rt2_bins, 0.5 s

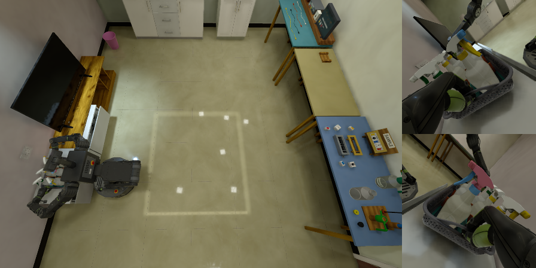R 537 -187 510, 3 32 -95, -1 95 32, 0, tips 15 43 123, 24 48 125, 6 44 122, -10 43 56, -22 42 51. L 533 170 507, 4 -33 -94, -1 94 -33, 0, tips 16 -48 122, 24 -52 125, 6 -48 124, -10 -43 56, -22 -42 51. Base. Camera -1117 311 2482, -2 -38 -93, -100 1 2

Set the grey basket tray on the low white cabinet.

0 130 129 117 128 128 127 255 128 128 128 128 128 128 128 128 128 128 128 128 128 128 128 131 129 116 128 128 128 255 128 128 128 128 128 128 128 128 128 128 128 128 128 128 128 128 128 128
